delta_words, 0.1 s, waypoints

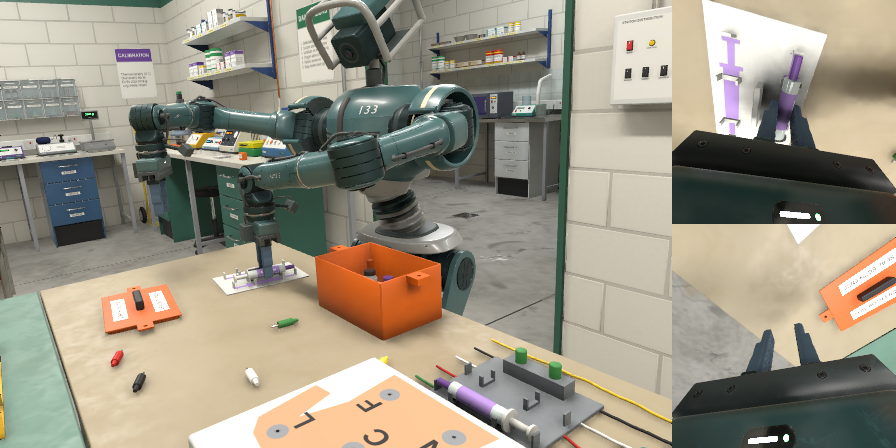R -425 215 1160, 0 100 1, 5 1 -100, 30. L -181 356 1070, 0 100 -1, 45 -1 -89, 18. Base. Camera 383, -2 24 97, 100 7 0

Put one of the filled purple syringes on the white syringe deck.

R down 1 near 1 tipaway 0 L right 1 down 4 near 1 cw 1 close 3 B500499500
